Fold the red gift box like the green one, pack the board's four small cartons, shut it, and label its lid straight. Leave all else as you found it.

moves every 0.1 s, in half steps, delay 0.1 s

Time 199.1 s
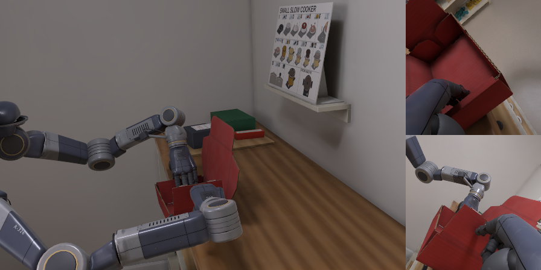C516 R488618483489578561486438577074t515488623i517604625m505549600r490538585l480536570e429610417 L471633557498599515476485596096t515512623i521404626m504394625r488393622l472395602e403610592

Ri502501500m501536506r499549514l491559514
Ri502501500m501516499r501521500l497533497
Rr501509498l500512495
Ri502502500l501507496
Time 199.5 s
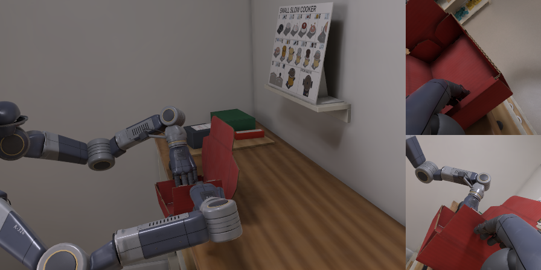C516 R488618483489578561486438577096t515488623i520605624m504604625r487600623l471598606e429610417 L471633557498599515476485596096t515512623i521404626m504394625r488393622l472395602e403610592

Rm500501500
hold
hold
R491490521491496498500
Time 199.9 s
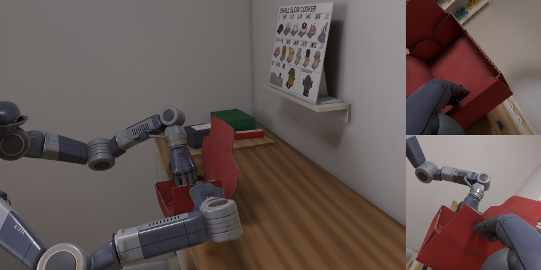C516 R488618483489578561486438577096t515488623i522606624m504606625r487606622l472603603e429610417 L471633557498599515476485596096t515512623i521404626m504394625r488393622l472395602e403610592

R484482541483494496500
R492488550480492495500
R503500545478490495500i500502499
R508512541476490496500i499501500 Lm498493500
